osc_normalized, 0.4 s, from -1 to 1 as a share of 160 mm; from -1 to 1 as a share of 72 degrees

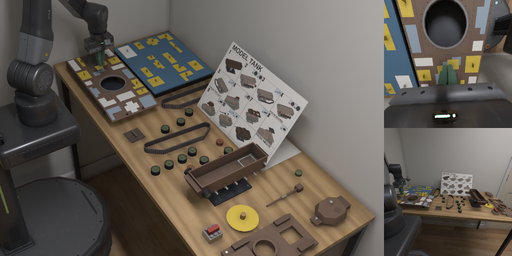R 384 131 905, 1 0 -100, -100 -4 0, 1. Base. Camera -302 -1422 2102, 44 58 -68, 82 -56 5

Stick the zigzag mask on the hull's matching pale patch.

[-0.053, 0.013, -0.074, -0.001, 0.001, -0.031, 1.00, 0.000, 0.000, 0.000]
